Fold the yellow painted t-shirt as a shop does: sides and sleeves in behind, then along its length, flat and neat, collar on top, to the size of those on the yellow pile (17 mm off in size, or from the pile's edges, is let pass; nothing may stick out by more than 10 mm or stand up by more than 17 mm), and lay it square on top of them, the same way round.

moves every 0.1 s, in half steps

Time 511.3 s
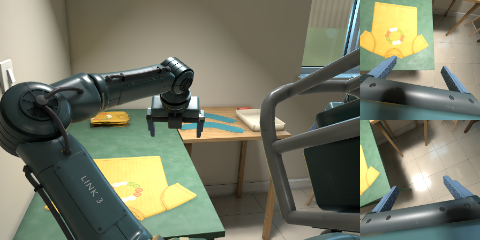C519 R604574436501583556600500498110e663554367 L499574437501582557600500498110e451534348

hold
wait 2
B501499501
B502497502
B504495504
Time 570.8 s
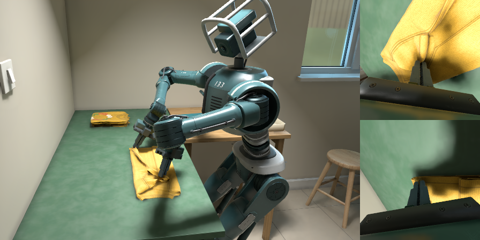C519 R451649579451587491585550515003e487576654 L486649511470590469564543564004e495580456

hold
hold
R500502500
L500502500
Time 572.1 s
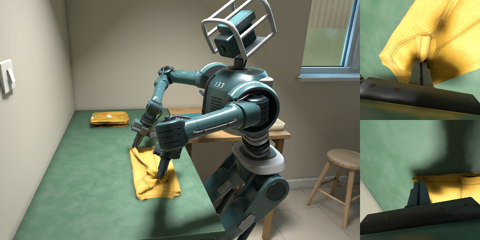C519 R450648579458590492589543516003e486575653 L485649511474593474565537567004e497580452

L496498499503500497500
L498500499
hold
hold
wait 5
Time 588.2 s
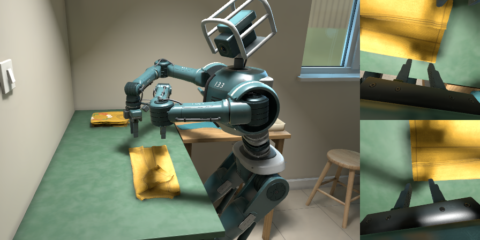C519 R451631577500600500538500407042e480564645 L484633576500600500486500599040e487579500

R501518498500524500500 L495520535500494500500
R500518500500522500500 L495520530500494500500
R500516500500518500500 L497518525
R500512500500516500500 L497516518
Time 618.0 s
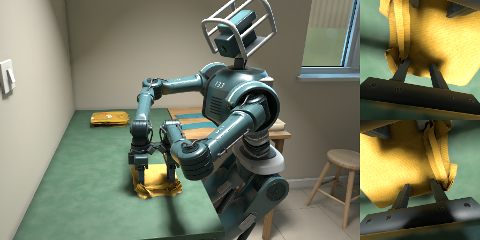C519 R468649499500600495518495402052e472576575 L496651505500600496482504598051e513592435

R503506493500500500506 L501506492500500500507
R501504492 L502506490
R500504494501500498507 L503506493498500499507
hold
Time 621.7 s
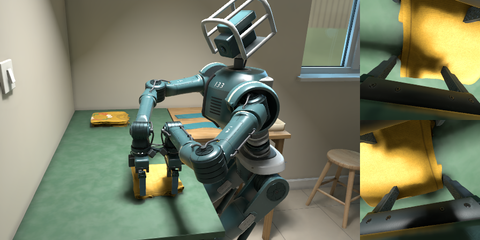C519 R470646492500600499519499402110e476575566 L497649498500600500482500598110e522589427

R496452505 L501454503e493474497
R495454509 L500456504e489474500
R491454514 L503456508e489480502
R486456520 L504456512e485482505
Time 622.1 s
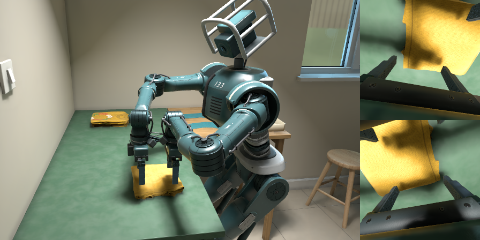C519 R469636494500600499519499402110e475569569 L497639499500600500482500598110e520584427

R481458527502500501500 L502456516e482482508
R478462530 L504460519e479480511
R482470525 L505468515
R486482520 L504478512
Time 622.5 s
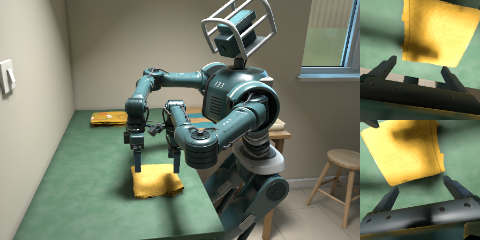C519 R465627500500600500519500402110e473565574 L498630502500600500482500598110e516580429

R493490512
R499498504 L499498502
hold
L500500500
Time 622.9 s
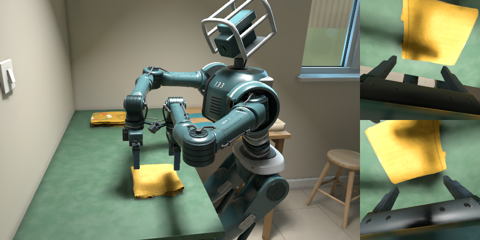C519 R464626501500600500519500402110e472564576 L498629503500600500482500598110e515580430

R500502500500500500460 L501500498500500500460
R499502508500500500460 L497500492500500500460
R497502518500500500460 L493500485500500500460
R497502531500500500460 L490502475500500500460
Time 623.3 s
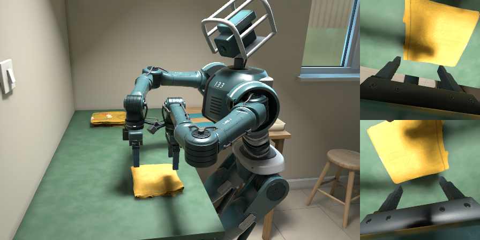C519 R463626504500600500519500402086e471564578 L497629501500600500482500598087e516580429

R496502539500500500460 L487502467500500500460
R494504549500500500460 L482502459500500500460
R493506553500500500460 L475502454500500500460
R494508555500500500460 L469504452500500500460
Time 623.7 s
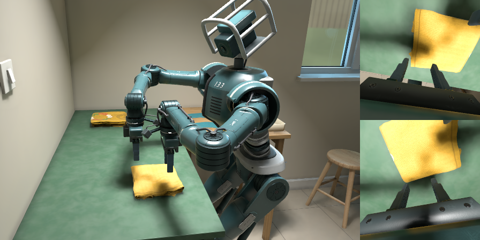C519 R462627514500600500519500402050e469563588 L493629492500600500482500598051e523579424

R495510554501500498460 L466506455500500500460
R493512551501500498464 L461508457500500500463
R494514549 L454510457
R495516547 L447516458
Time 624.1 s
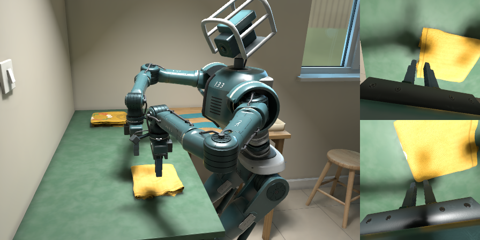C519 R461630525500600500519500402014e467564599 L484631482500600500482500598015e528579421

R496518545 L443520459
R495520541 L441524463
R495522535 L445526466
R497524525 L458528475
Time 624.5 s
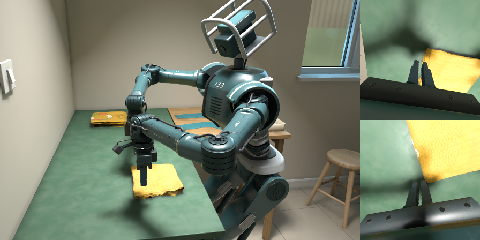C519 R460635534500600500519500402008e467565607 L472637474501600500482500598009e526581422

R501526515 L470530484
R501532509 L478534490
R500538504 L488538493e497508503
R502538501 L494538498e499508502
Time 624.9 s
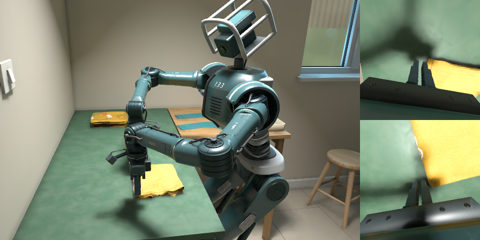C519 R460642535500600500519500402008e467569608 L468644472501600500482500598009e525583423

R503536499 L496534499e499508502
R500532500 L500532500
R500526500 L500526500
R500520500 L500520500
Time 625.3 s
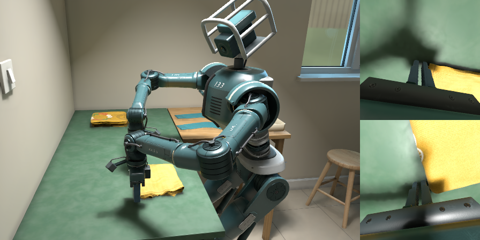C519 R460648535500600500519500402008e467573607 L468651472500600500482500598009e525585424

R500516500 L500516500
R500512500 L499512502
R501508498 L500508500
L500504500
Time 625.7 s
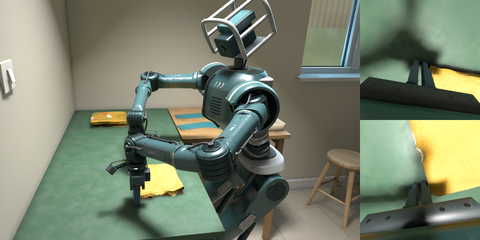C519 R460650535500600500519500402008e467574607 L468653472500600500482500598009e525586424

hold
R500500500
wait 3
L499500504
L500500506
L499500508
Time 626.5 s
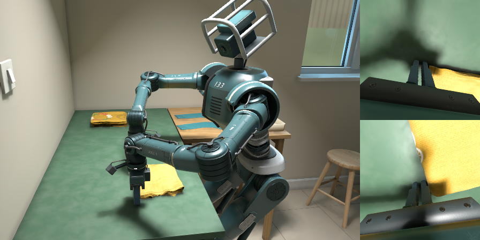C519 R460650535500600500519500402008e467574607 L468653473500600500482500598009e524586425

L498498510
L498498510
L500500511
L500500511
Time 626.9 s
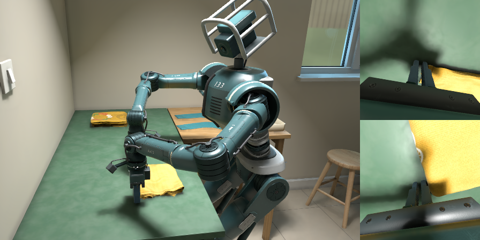C519 R460650535500600500519500402008e467574607 L468653475500600500482500598009e523587426

L500500511
L498498510
L498498510
L499500508
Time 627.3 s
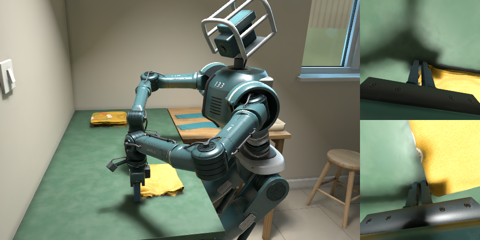C519 R460650535500600500519500402008e467574607 L467652477500600500482500598009e522587426

L500500506
L500500504
hold
hold
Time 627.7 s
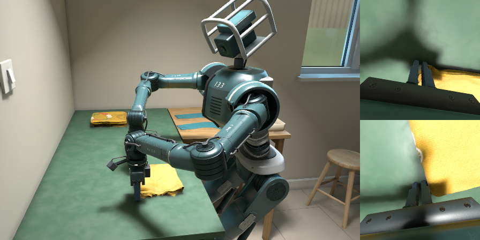C519 R460650535500600500519500402008e467574607 L467652478500600500482500598009e521587427

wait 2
R500494500
R500486500 L500498500
R500478500 L502496501498500499500
R500474500e499478502 L502496501
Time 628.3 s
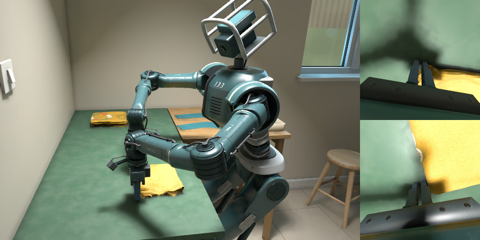C519 R460648535500600500519500402008e467573607 L467652478500600499482501598009e521587427

R498468499 L503496499496500500500
R498468499 L503496499
R501472498 L504496500498500499500
R503478493 L504498500
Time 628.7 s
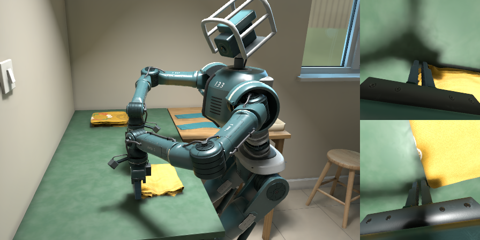C519 R460641535500600500519500402008e467569608 L468651478500600497482503598009e521587427

R506484474 L507498498
R510488457 L509500499
R513490443 L511500500502500501500
R515494439 L511500500504500501500
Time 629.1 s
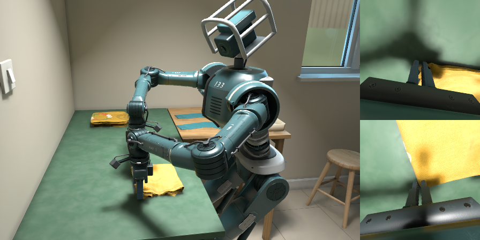C519 R462638527500600500519500402008e467568600 L470651478500600497482503598009e522587426

R514500441 L509500499
R513506445 L509500499504500500500
R512512451 L507500498
R511518459 L504500500
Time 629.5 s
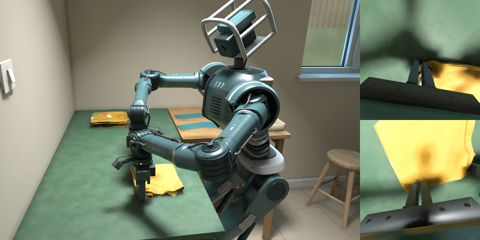C519 R465639515500600500519500402008e468569588 L472651478500600500482500598009e524587425

R505520476 L502502501
R501520492 L502506501
R500522500 L503508499
R500524500 L501508498
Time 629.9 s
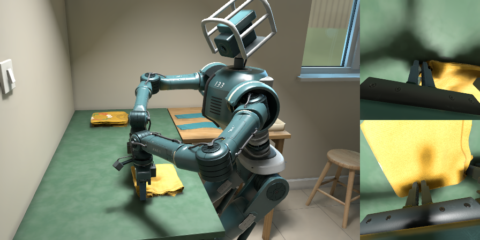C519 R466644512500600500519500402008e469572585 L472652478500600500482500598009e525587425

R500522500 L500508500
R500518500 L500508500
R500514500 L500506500
R500510500 L500506500
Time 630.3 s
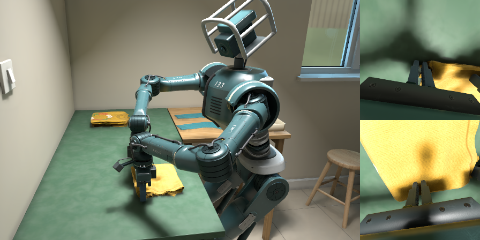C519 R466648511500600500519500402008e469574584 L472653478500600500482500598009e525587425

R500506500
L500506500
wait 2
R499500502
hold
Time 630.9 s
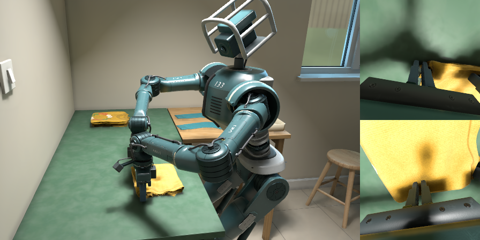C519 R466649512500600500519500402008e469575585 L472653478500600500482500598009e525587425

R498502506
R497502507
R497502507
R497500507
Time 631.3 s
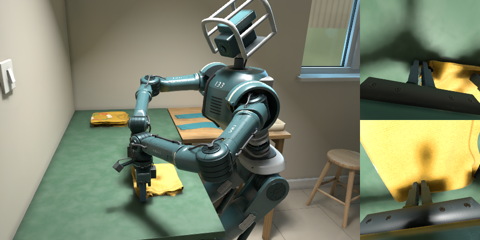C519 R465649513500600500519500402008e469575586 L472653478500600500482500598009e525587425

R497500507
R497502507
R497502507
R497502507
